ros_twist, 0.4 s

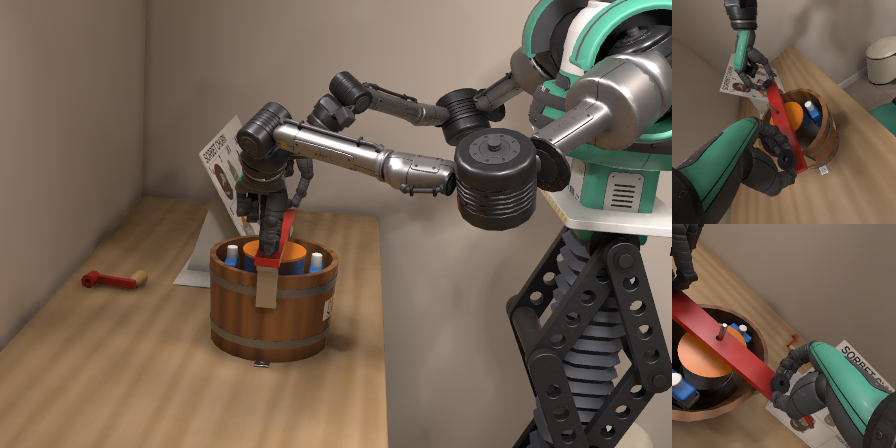R 503 -122 213, -1 1 -100, 99 14 -1, 23, tips 15 28 124, 24 67 125, 7 67 126, -10 40 57, -21 40 52. L 505 124 211, 0 0 -100, -7 100 0, 24, tips 15 -28 124, 24 -67 125, 6 -67 124, -10 -40 57, -21 -41 52. Base. Camera 396 1422 645, 1 -96 -29, -100 -3 8

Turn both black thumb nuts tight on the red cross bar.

right_twist: {linear: {x: 0.000, y: 0.000, z: 0.002}, angular: {x: 0.00, y: -0.01, z: -1.38}}
right_gripper: {position: 0.009}
right_thumb: {thumb_x: 0.000, thumb_y: 0.000, thumb_z: 0.000}
right_index: {index_x: 0.000, index_y: 0.000, index_z: 0.000}
right_middle: {middle_x: 0.000, middle_y: 0.000, middle_z: 0.000}
right_ring: {ring_x: 0.000, ring_y: 0.000, ring_z: 0.000}
right_little: {little_x: 0.000, little_y: 0.000, little_z: 0.000}
left_twist: {linear: {x: 0.000, y: -0.001, z: 0.002}, angular: {x: 0.00, y: 0.00, z: -1.38}}
left_gripper: {position: 0.009}
left_thumb: {thumb_x: -0.001, thumb_y: 0.000, thumb_z: 0.002}
left_index: {index_x: 0.000, index_y: 0.000, index_z: 0.000}
left_middle: {middle_x: 0.000, middle_y: 0.000, middle_z: 0.000}
left_ring: {ring_x: 0.000, ring_y: 0.000, ring_z: 0.000}
left_little: {little_x: 0.000, little_y: 0.000, little_z: 0.000}
cmd_vel: {linear: {x: 0.000, y: 0.000}, angular: {z: 0.000}}
